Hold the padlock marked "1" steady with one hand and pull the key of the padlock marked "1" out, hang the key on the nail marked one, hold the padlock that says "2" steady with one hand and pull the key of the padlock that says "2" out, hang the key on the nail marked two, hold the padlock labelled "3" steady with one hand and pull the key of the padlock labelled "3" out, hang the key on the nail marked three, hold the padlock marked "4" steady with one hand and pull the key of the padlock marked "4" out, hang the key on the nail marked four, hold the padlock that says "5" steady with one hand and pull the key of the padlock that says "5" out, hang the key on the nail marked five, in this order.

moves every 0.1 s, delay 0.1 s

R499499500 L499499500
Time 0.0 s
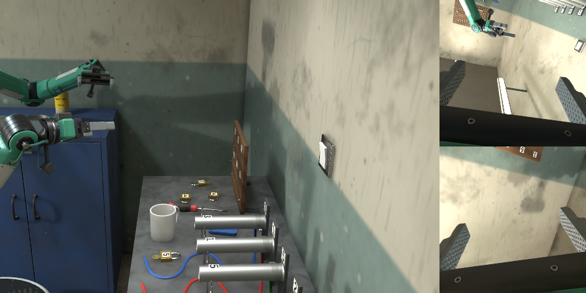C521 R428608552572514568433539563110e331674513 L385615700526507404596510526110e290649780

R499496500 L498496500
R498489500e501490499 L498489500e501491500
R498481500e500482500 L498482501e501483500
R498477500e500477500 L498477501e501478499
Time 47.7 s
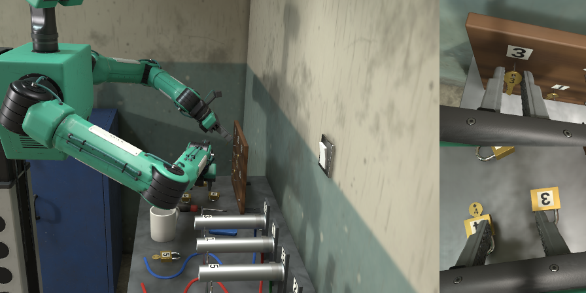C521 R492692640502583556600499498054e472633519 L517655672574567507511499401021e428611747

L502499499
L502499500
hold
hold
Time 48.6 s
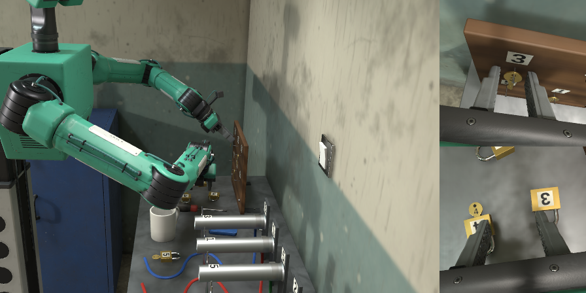C521 R492692640502583556600499498054e472633519 L519655672573567507511499401033e428612746

hold
hold
hold
hold
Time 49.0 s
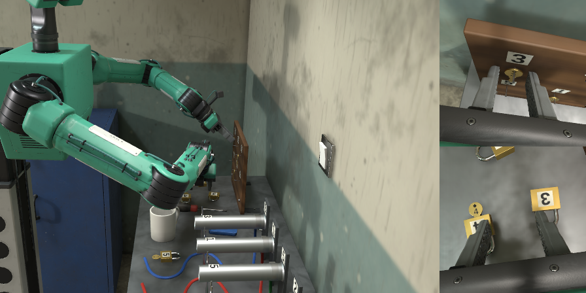C521 R492692640502583556600499498054e472633519 L519655672573567507511499401033e428612746

R485500497497497500500 L491497498
R472501494494495500500 L482495497
R465501493493493501500 L474493496498499501500
R467500494493494501500 L473494496495497503500
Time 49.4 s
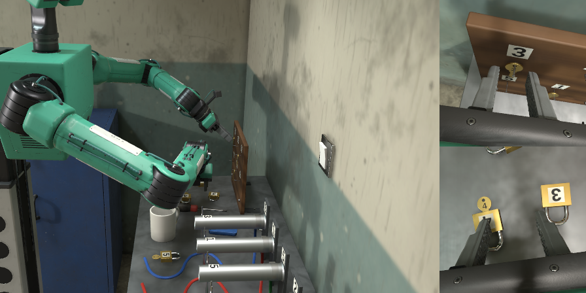C521 R486693639500585552600499502054e473632520 L516654672573567507511499401033e427611747

R479500496495496501500 L479497495488493505500
R492500498 L487502494482489508500
L489506492477485512500
L486510491474481516500
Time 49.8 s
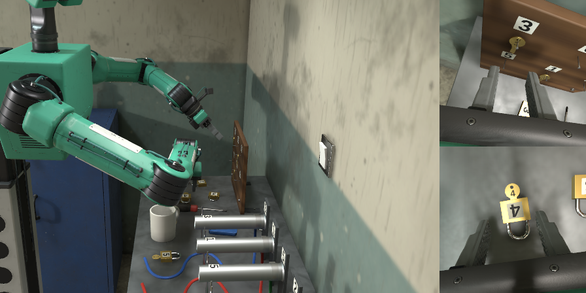C521 R478693638496589546600500507054e473632521 L507653670568573502521484404033e423611749

L482514489473479517500
L480518487474478518500e498506499
L478522486476477520500e499507499
L477526485478476521500e499511498
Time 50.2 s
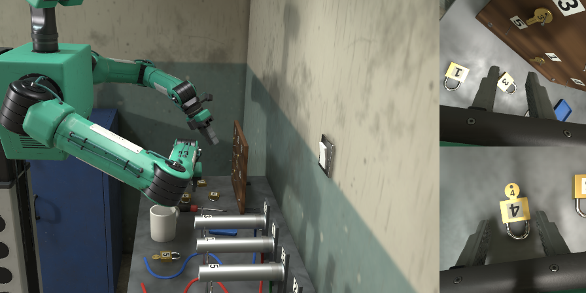C521 R478693638496589546600500507054e473632521 L501660666551586489553459426033e422613750

L475531484480475522500e499514497
L472534483482475523500
L470538481484475524500
L469541481486475524500
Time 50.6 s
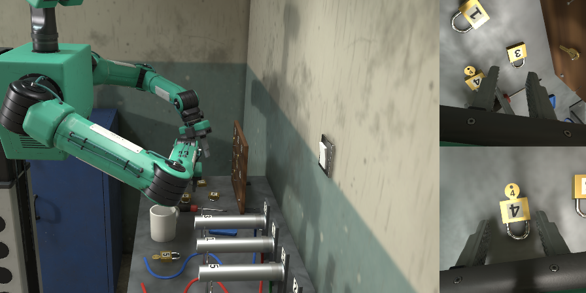C521 R478693638496589546600500507054e473632521 L489674659526593474589467469033e421620748

L470540482489477523500
L474536484492481520500
L481526488495486514500
L487516492497492509500
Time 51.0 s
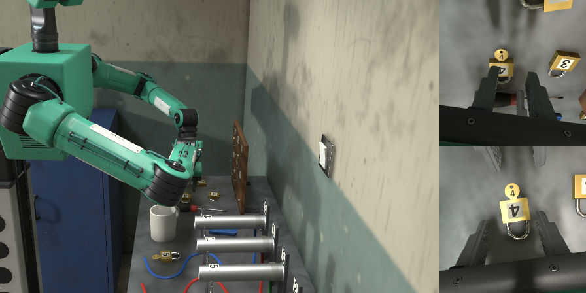C521 R478693638496589546600500507054e473632521 L479689652508593465600492500033e420627746

L493507496499496504500
L498502498500499501500
L499499499
hold
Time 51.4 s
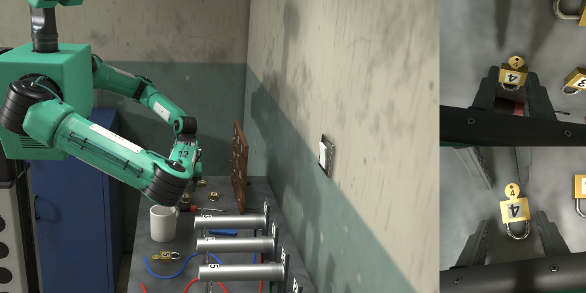C521 R478693638496589546600500507054e473632521 L476694650503593463600500508033e420630745

R499500499 L499500499
R500505501 L501506497
R500512502 L502513495
R501517503 L502517494
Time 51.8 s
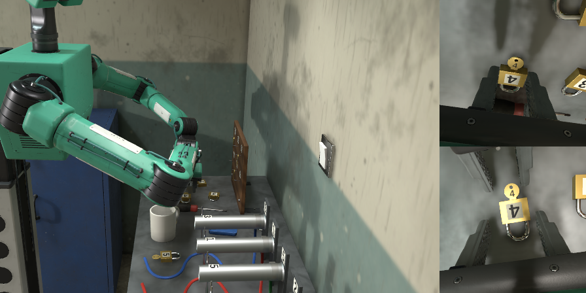C521 R478696638496589546600500508054e473633521 L477697649503593463600500508033e421631744

R501519503e498507507 L501517495
R499515503 L499512496
R499509502 L499506498
hold
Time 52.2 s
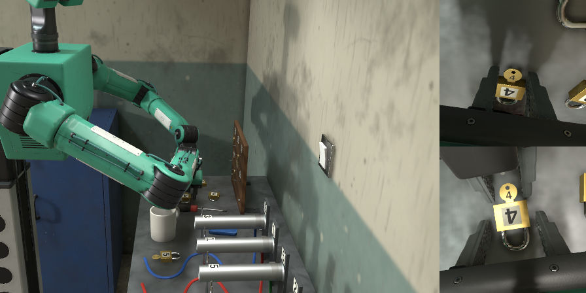C521 R478702640496589546600501508054e472635523 L477702648503593463600500508033e421634742

L499500499
hold
R499499499500501499460
R499499499500501499460
R499499499500500500460
